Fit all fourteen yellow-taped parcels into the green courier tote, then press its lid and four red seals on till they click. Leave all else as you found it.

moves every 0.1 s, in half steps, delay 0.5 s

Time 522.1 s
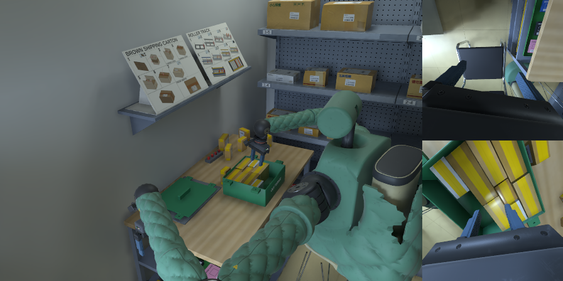C527 R552740660489599507444488582052e673696706 L438726489500600500570500572111e495667376

R503498615497538500500
R504498617497538500500
R506498616497538500500
R506498613497538500503e487496502
R504498614497538500500e481492504
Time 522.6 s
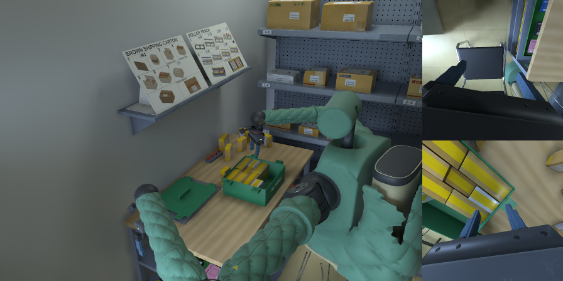C527 R553740689492600505474493596058e682696705 L438726489500600500570500572111e495668376

R504496617497538500500
R504498614497536500500
R504496617497538500500
R503498615499538498500
R503496615499538498504
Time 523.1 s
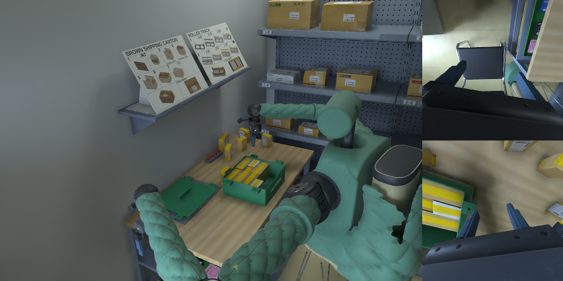C527 R553740719494600503508497600061e682695705 L438726489500600500570500572111e495667376

R502496614499538498500
R503498615499538498505e440494505
R503498615499538498500
R504496614499538498500
R503496608500536497500
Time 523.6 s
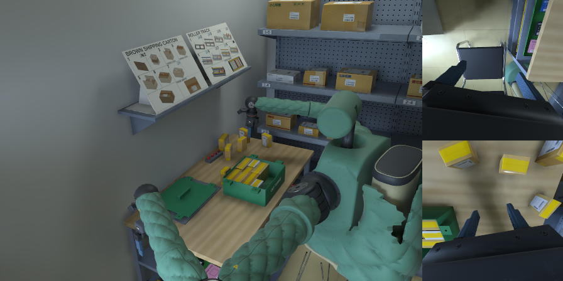C527 R554740746496600502537500593061e677695705 L438726489500600500570500572111e495667376

R504498603500534497500
R502498579500524497500
R502496552502516499500
R503496525503508500500
R503496508
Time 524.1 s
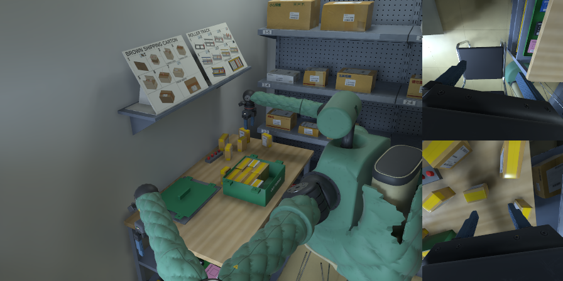C527 R555740778499600500568501573066e660693707 L438726489500600500570500572111e495668376

hold
hold
R500498500
hold
hold
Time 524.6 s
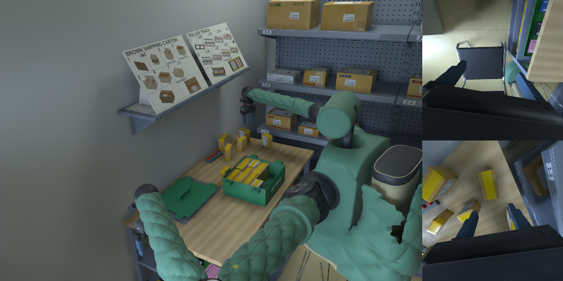C527 R555740791500600500577500563066e650693707 L438726489500600500570500572111e495667376

hold
R499506506500502500500
R492516513
R481534525500504500500
R474550533500504500500e409512488
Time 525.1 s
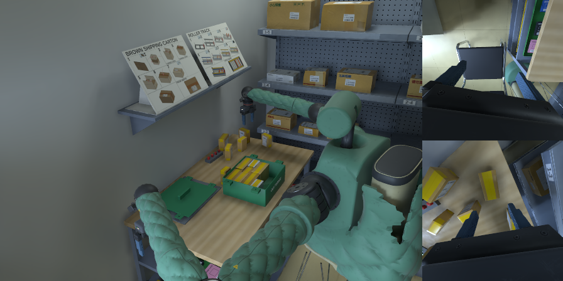C527 R554740791500600500577500564066e650692707 L438726489500600500570500572111e495668376

R476564529500504500500e412514486
R486566522e425520487
R496556512e443526489
R501534504e457524491
R503514500e465516493
Re471504493
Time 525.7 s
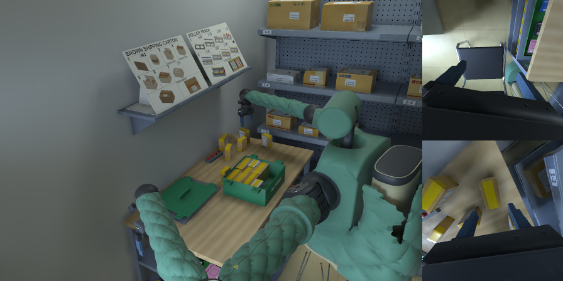C527 R550748796500600499579500562066e637694705 L438726489500600500570500572111e495667376

hold
R503498498500502500465
hold
hold
hold
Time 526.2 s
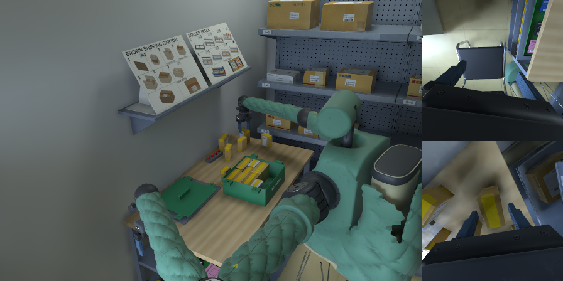C527 R548759799500600500579500561066e633698704 L438726489500600500570500572111e495667376

hold
hold
R502480499500500500490
R502460499
R502428499
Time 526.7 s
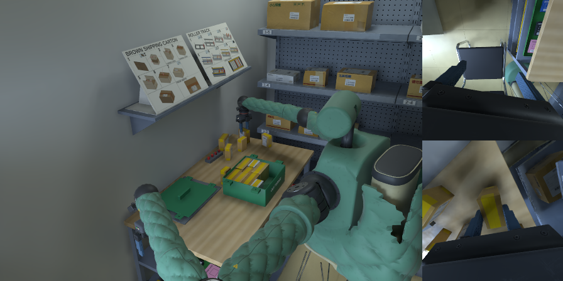C527 R548759799500600500580500560043e633698704 L438726489500600500570500572111e495667376

R505406497
R504390495
R506388491
R508402470500506500500
R514426444501514502500e553478509
R523458418502522503500
